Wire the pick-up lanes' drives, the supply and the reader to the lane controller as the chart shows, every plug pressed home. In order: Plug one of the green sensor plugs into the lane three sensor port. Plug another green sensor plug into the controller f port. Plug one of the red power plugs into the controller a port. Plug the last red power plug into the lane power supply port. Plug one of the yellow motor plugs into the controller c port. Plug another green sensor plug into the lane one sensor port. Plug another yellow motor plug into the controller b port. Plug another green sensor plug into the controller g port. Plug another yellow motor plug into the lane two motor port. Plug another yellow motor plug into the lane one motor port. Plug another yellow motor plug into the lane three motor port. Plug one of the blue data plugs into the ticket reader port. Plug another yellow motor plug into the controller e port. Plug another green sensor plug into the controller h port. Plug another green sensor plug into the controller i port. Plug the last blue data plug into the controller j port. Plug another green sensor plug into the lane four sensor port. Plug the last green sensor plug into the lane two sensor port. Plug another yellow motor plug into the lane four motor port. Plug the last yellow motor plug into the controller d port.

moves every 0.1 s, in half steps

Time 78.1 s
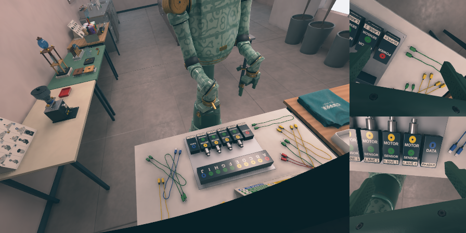C547 R528674398501600500413500450110e513624469 L601677453501600500586499550110e603625525

L500500500500500500460
R510500483498500499500 L499512498498502499460
R528498456495500497500 L498534494495506497460
R542498431483500492500 L500538494488516495460
R551498417469500483500e532484479 L502526493477530491460
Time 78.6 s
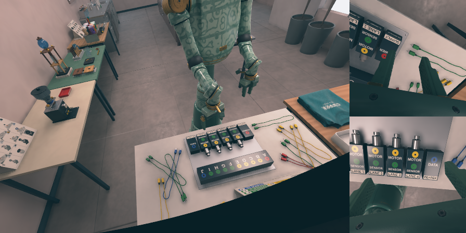C547 R535674386505599491413500450110e518621463 L601683451504600493591499542028e606625526

R552496414461500477500e526488489 L501518496468538490487
R549494419461500477500e525488492 L498514501466540490500
R543494427466500482500e521486484 L498512501467540494500
R539496434476500488500e516482473 L499514496468538496500
R527498454488500493500 L498520494475530498500
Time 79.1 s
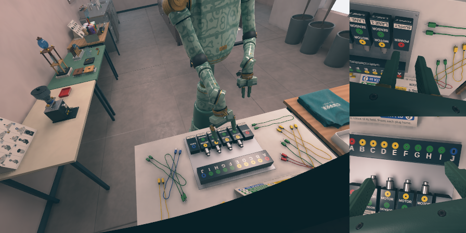C547 R547673366520591465414500450110e524616457 L601688450503593463600500508026e619625538

L498526494484520500500
R501498498 L499522496490512501500
R499498502498500499500
hold
hold
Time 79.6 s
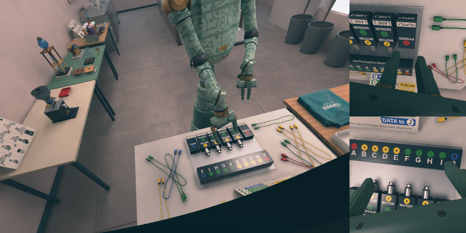C547 R547673365521591463414500450110e524616456 L600691450500591458600500500026e622624540

hold
B500501498
L501500502 B500503492
B500506485
B501508477
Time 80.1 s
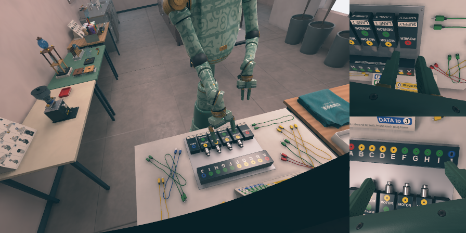C547 R544673365520591463412500453110e524616457 L600691449499591458600500497026e624624539

B501511469
B501514462
B502517456
B502519449
B502521444
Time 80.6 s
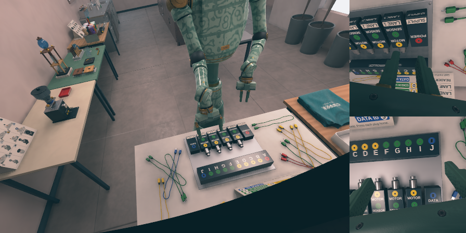C547 R526673371514591460405500468110e522616465 L595691444491591459598500480026e633624529

B502523439
B503525433
B503527429
B503528426
B504528423
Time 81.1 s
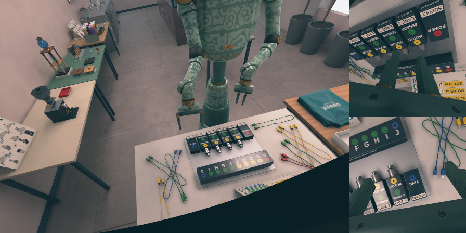C547 R500673387502591458400500495110e521616478 L586691439481591462589500454026e646624511

B504529421
B503531419
B504531419
B504530418
B504530418
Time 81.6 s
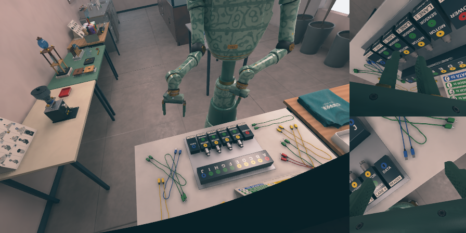C547 R477673413489591459403500526110e525616493 L575691435470591470571500429026e654624486

B504529421
B503529422
B503528427
B503527430
B503524434
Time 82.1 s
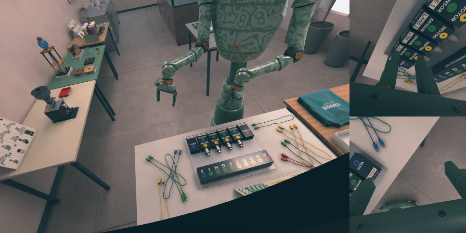C547 R464673442478591464415500552110e532616505 L564691436463591480547500412026e654624461

B503523438
B502521445
B501518452
B501516458
B501514464
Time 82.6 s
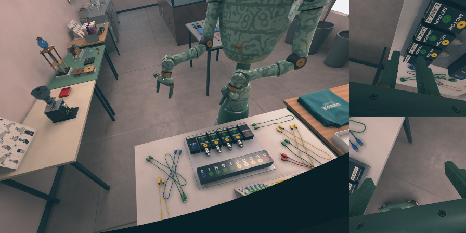C547 R460673463471591469426500568110e539616512 L557691438460591488530500404026e649624444

B501511470
B501508478
B501505486
hold
hold
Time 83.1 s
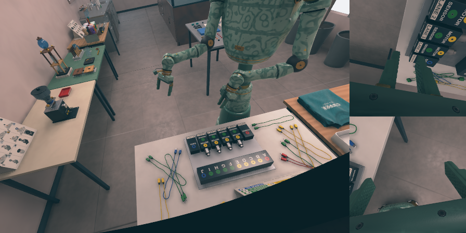C547 R459673470470591470431500572110e542616514 L554691438459591490524500403026e647624439

hold
hold
hold
R500498500e500506500 Le502506499
Re502512499 L500498500
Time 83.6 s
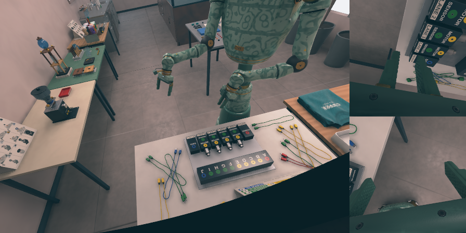C547 R459673470469591470431500572110e542616514 L554691438459591490524500403026e647624439

Re502516499 Le504514499
Re502516499 Le503516497
Re502520499 Le503520497
Re502524499 Le504522499
R500498500e500526500 Le504526499
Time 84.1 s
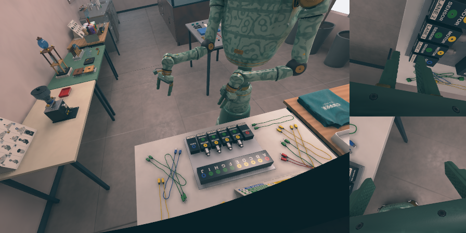C547 R459673470469591470430500572110e543621514 L554691438459591490524500403026e648629438

Re499528498 Le503528497
Re499530498 Le503530497
Re498532499 L500498500e501534498
Re496536499 Le501536498
Re496536499 Le501538498
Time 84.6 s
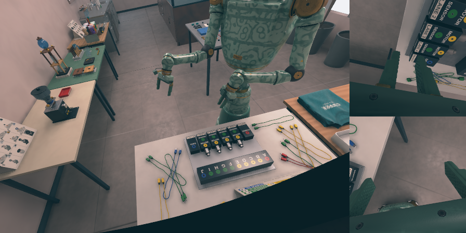C547 R459673470469590470430500572110e542630514 L554691438459591490524500403026e649638437

Re493538498 Le499540498
R500498500e493538498 Le498540499
Re491538498 Le498540499
Re489536499 Le496540501
Re489534499 L499498498e494540502
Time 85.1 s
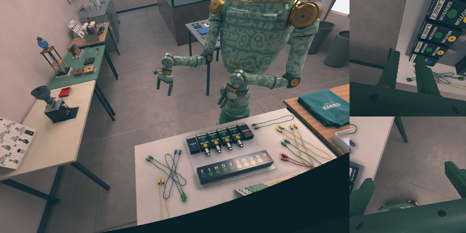C547 R459673470469590470430500572110e541641513 L554691439459591490524500403026e648650437

Re487534499 Le494540500
Re485536500 L500500500e492540500
Re485536498 Le490542503
Re483534498 Le488542503
Re484534500 Le486542502
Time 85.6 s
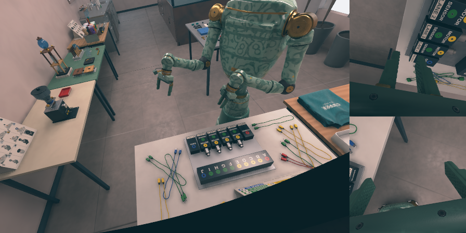C547 R459673470469590470430500572110e537651513 L554691438459591490524500403026e646661437

R498498501e481534499 Le486542502
Re480534501 L500500500e485542504
R500500500e478534502 Le483542506
Re478532502 L500500500e481542507
Re476532502 Le479542507
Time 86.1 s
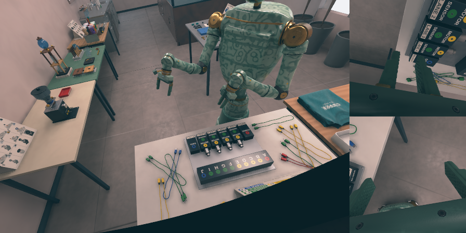C547 R459672470469590470430500572110e532660513 L554691438459591490524500403026e642673439

Re474532505 Le477542508
Re472530505 Le475542508
R500500500e472528505 L500500500e476538510
Re477522506 Le478532512
Re481518505 Le482526511
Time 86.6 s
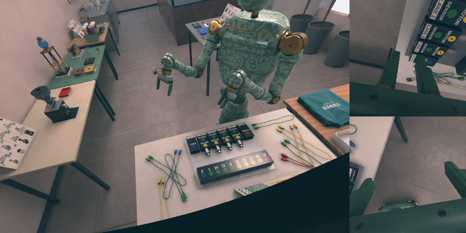C547 R459672470469590470430500572110e525668515 L554691438459591490524500403026e636683441

Re485514504 Le484520508
R500502500e486512504 Le486518508
Re488510503 L500502500
hold
hold
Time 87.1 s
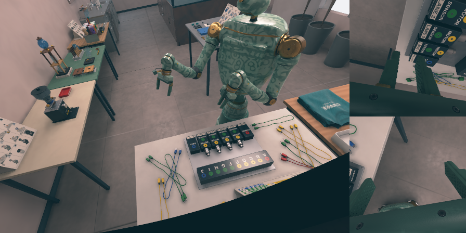C547 R459673470470590470430500572110e521671516 L554691438459591490524500403026e633688443

Le497504503
hold
hold
hold
hold
hold
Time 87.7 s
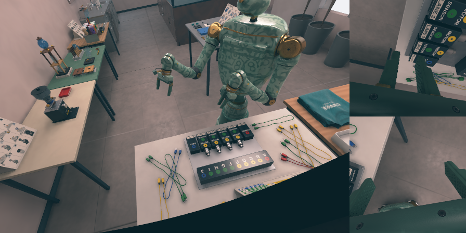C547 R459673470470590470430500572110e521671516 L554691438459591490524500403026e632688443

L502502501
L503506505504502501500e507504511
L509514512511506501500e514508523
L515522519517510502500e524510535
L521528524522514505500e533510547
